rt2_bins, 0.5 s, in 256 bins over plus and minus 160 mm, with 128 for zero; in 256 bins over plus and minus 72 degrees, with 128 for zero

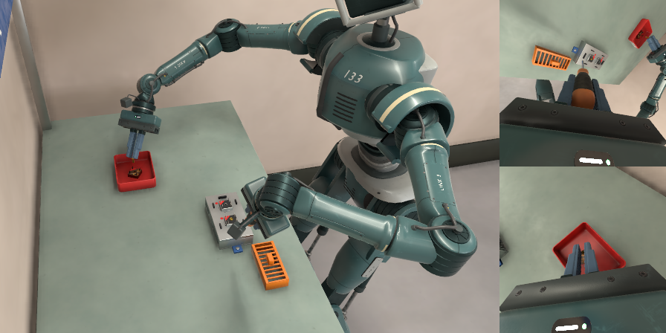R 608 -253 81, 40 58 -71, 83 -56 0, 8. L 417 232 227, -3 -57 -82, 21 -81 56, 29. Base. Camera 726 953 1000, -29 -72 -63, -94 34 4

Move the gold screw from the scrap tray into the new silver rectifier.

0 93 171 149 128 128 140 241 128 128 128 128 128 128 255 128 128 128
